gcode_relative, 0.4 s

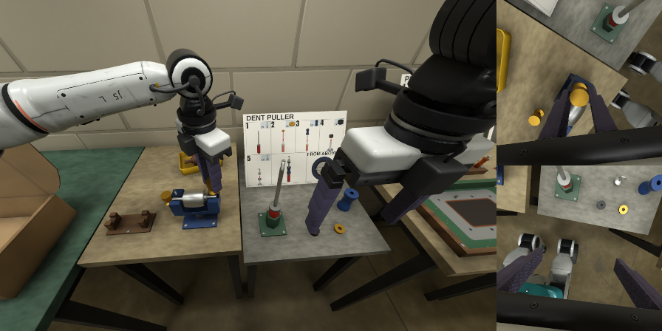R 280 -200 213, 0 0 -100, 0 -100 0, 128. L 458 48 137, 0 0 -100, -79 -61 0, 31. Base. Camera 153 -10 475, 73 -9 -68, -12 -99 0

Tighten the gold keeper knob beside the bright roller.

T2 G91 G1 X0.1 Y-0.2 Z0.0 A0.0 B0.0 C29.2 S45.9
